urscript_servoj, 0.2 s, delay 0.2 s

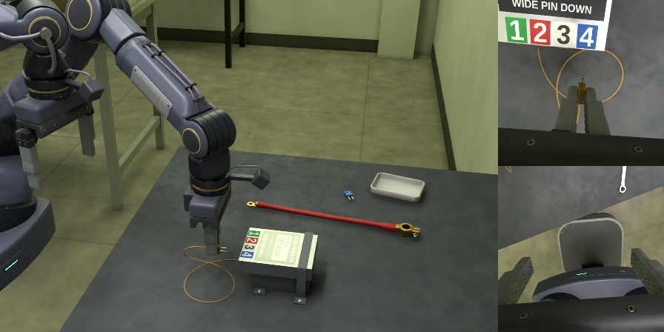R joints -43 29 6 80 -16 87 52, 374 46 269, 0 0 -100, 0 -100 0, 110. L joints -5 42 0 78 -23 64 33, 557 191 77, 0 0 -100, 28 -96 0, 8. Torso joints 465. Base. Camera 1039 -595 746, -40 78 -48, 89 46 0
servoj([-0.7487, 0.5016, 0.1037, 1.4046, -0.2798, 1.5099, 0.9016]) # right
rq_move(0) # right
servoj([-0.0898, 0.7333, 0.0085, 1.3602, -0.3998, 1.1159, 0.5692]) # left
rq_move(237) # left
set_torso([0.465])
set_base([0.000, 0.000, 0.0000])

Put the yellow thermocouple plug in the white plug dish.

servoj([-0.1454, 0.6351, 0.0223, 1.2459, -0.3708, 1.3383, 0.5475]) # left
rq_move(255) # left
